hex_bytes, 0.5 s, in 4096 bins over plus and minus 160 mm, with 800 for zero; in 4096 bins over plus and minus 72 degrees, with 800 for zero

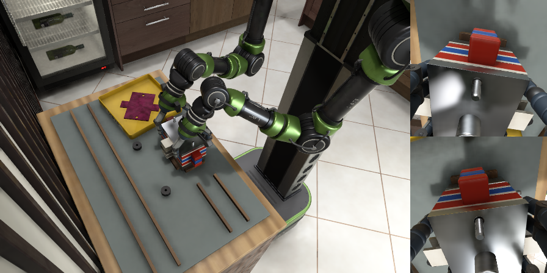R -50 828 673, 8 100 -5, 86 -4 51, 94, tips 0 -56 145, 12 55 147, -12 56 147. L 4 829 587, -1 100 9, -80 5 -60, 94, tips 0 55 145, 12 -55 147, -12 -57 146. Base. Camera 1783, 5 80 60, 100 -6 0

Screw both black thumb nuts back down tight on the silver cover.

7CC8195AF80080080021A8007957FF80085A80080084E8007D37E85A88008008002278008777FF8007B18008007BD800800800800
